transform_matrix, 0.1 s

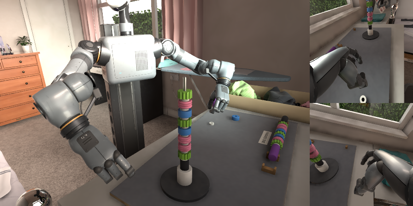R 738 -278 172, -16 39 -91, 98 18 -9, 30, tips 17 14 108, 27 78 109, 6 44 74, -13 40 67. L 471 242 116, -24 -35 -90, -91 40 8, 16, tips 18 -24 108, 26 -69 109, 6 -44 75, -13 -40 67. Base. Camera 1146 -367 489, -85 40 -34, 44 89 -5
right matrix: -0.129 0.979 -0.160 0.738 0.903 0.182 0.390 -0.278 0.411 -0.094 -0.907 0.172; gripper: 0.030; thumb: 0.017 0.014 0.108; index: 0.027 0.078 0.109; middle: 0.006 0.044 0.074; ring: -0.013 0.040 0.067
left matrix: -0.331 -0.913 -0.239 0.471 -0.846 0.399 -0.354 0.242 0.419 0.084 -0.904 0.116; gripper: 0.016; thumb: 0.018 -0.024 0.108; index: 0.026 -0.069 0.109; middle: 0.006 -0.044 0.075; ring: -0.013 -0.040 0.067
base: 0.000 0.000 0.000

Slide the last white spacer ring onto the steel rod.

right matrix: -0.129 0.979 -0.159 0.738 0.903 0.182 0.389 -0.278 0.410 -0.093 -0.907 0.172; index: 0.026 0.078 0.109
left matrix: -0.366 -0.894 -0.257 0.439 -0.833 0.438 -0.338 0.275 0.415 0.091 -0.905 0.089; thumb: 0.018 -0.024 0.107; middle: 0.006 -0.044 0.074; ring: -0.014 -0.040 0.066
